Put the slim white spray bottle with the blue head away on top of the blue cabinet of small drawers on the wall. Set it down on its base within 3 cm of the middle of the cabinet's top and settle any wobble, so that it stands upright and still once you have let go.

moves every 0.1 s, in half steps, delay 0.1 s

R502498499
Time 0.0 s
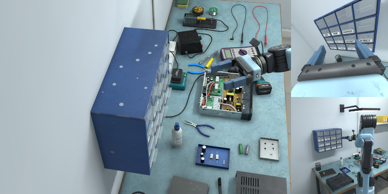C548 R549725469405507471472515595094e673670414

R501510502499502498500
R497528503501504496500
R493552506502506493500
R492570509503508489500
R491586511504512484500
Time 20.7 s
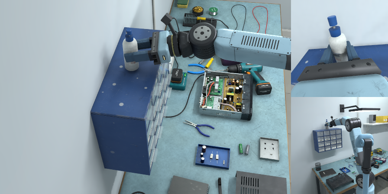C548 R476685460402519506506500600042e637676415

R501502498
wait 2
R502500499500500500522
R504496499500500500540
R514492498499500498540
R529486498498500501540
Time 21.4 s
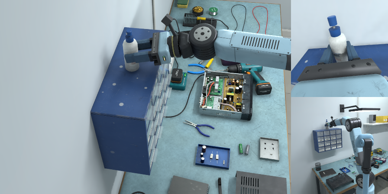C548 R476686459402519506506500600047e637676415

R547480497498500501538
R563476494
R577470492
R582468495
R576472495
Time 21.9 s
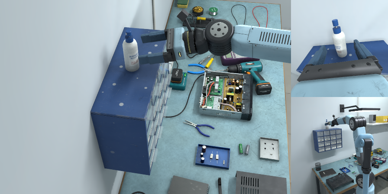C548 R489681458402519506506501600092e651672415

R565476496
R547482497
R533486499
R516492497
hold
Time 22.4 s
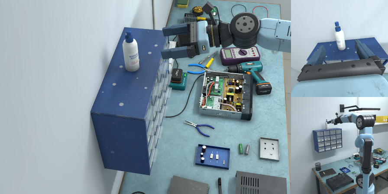C548 R504676457402519506506501600094e666670416

hold
hold
hold
hold
hold
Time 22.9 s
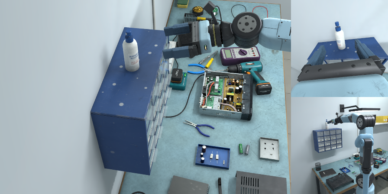C548 R505676457402519506506501600094e667670417

hold
hold
hold
hold
hold
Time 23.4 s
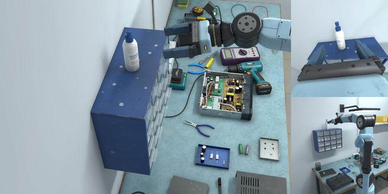C548 R505676457402519506506501600094e667670417

done
